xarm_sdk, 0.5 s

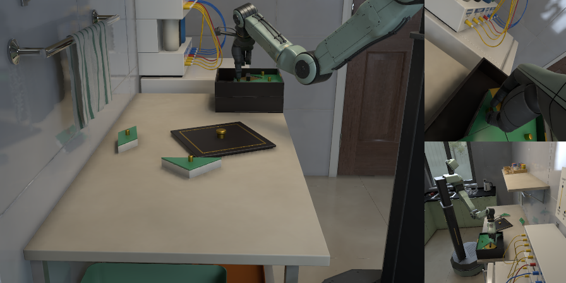R 143 -731 922, 0 1 -100, -52 -86 -1, 4, tips 19 39 149, 21 71 150, 8 54 76, -14 52 68. Base. Camera 1129 875 1332, -45 -83 -34, -88 48 0
arm.set_servo_cartesian([143.2, -731.0, 922.1, -179.6, 0.0, -31.1])
arm.set_gripper_position(31)
arm.move_thumb(19.2, 38.9, 148.9)
arm.move_index(21.3, 70.7, 150.4)
arm.move_middle(8.0, 53.6, 75.9)
arm.move_ring(-14.2, 52.0, 67.6)
base.move(0.0, 0.0, 0.0)

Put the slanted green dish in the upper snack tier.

arm.set_servo_cartesian([232.6, -694.2, 940.6, -179.6, -2.1, -23.9])
arm.set_gripper_position(137)
arm.move_thumb(19.2, 28.6, 148.9)
arm.move_index(19.5, 83.0, 150.4)
arm.move_middle(8.1, 50.3, 86.2)
arm.move_ring(-13.2, 49.1, 78.3)
